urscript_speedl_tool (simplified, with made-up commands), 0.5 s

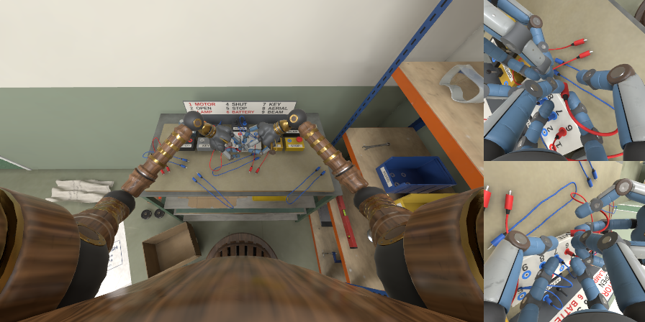R 35 749 524, -71 71 0, -50 -50 71, 35, tips 0 -27 179, 28 0 179, 0 28 179, -27 0 179. L -26 755 506, 61 79 5, 3 4 -100, 59, tips 0 39 179, 14 0 180, 0 -39 179, -14 0 181. Base. Head 0 60. Camera 919, 0 87 50, 100 0 0

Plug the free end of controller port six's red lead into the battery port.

right: speedl(in_tool([-0.011, 0.013, -0.025, 0.00, 0.00, 0.00]), a=5)
right: rq_move(209)
right: set_thumb([0.000, 0.000, 0.000])
right: set_index([0.000, 0.000, 0.000])
right: set_middle([0.000, 0.000, 0.000])
right: set_ring([0.000, 0.000, 0.000])
left: speedl(in_tool([0.000, 0.000, 0.000, 0.00, 0.00, 0.00]), a=5)
left: rq_move(179)
left: set_thumb([0.000, 0.000, 0.000])
left: set_index([0.000, 0.000, 0.000])
left: set_middle([0.000, 0.000, 0.000])
left: set_ring([0.000, 0.000, 0.000])
set_base([0.000, 0.000, 0.000])
set_head([0.00, 0.00])
